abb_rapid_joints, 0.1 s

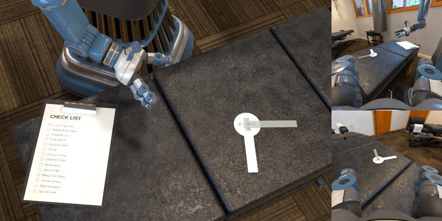R joints 80 42 3 131 108 67 -106, 308 -446 188, 94 -1 -35, 0 -100 2, 115, tips 0 -72 116, 15 70 117, -15 70 117. L joints 32 65 15 96 48 66 -61, 446 55 222, -5 -100 -7, -100 4 3, 115, tips 0 72 116, 15 -71 117, -15 -71 117. Torso joints 31. Camera 511 -1006 1108, -14 46 -88, 94 33 2
T_ROB_R: MoveAbsJ [79.9,42.4,3.5,130.6,107.9,66.7,-106.1], vmax, fine, tool0;
T_ROB_R: g_MoveTo 114.6;
T_ROB_R: Set_thumb [0.0,-71.7,115.7];
T_ROB_R: Set_index [15.2,70.5,117.4];
T_ROB_R: Set_middle [-15.2,70.5,117.4];
T_ROB_L: MoveAbsJ [32.1,65.4,14.9,95.5,48.2,66.4,-61.3], vmax, fine, tool0;
T_ROB_L: g_MoveTo 114.6;
T_ROB_L: Set_thumb [0.0,72.0,115.6];
T_ROB_L: Set_index [15.2,-70.7,117.3];
T_ROB_L: Set_middle [-15.2,-70.7,117.3];
Set_torso [30.8];

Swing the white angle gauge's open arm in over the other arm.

T_ROB_R: MoveAbsJ [70.6,42.8,5.8,127.5,124.1,57.0,-108.6], vmax, fine, tool0;
T_ROB_R: Set_thumb [0.0,-71.6,115.8];
T_ROB_R: Set_middle [-15.3,70.4,117.4];
T_ROB_L: MoveAbsJ [32.1,65.5,14.9,95.4,48.2,66.5,-61.3], vmax, fine, tool0;
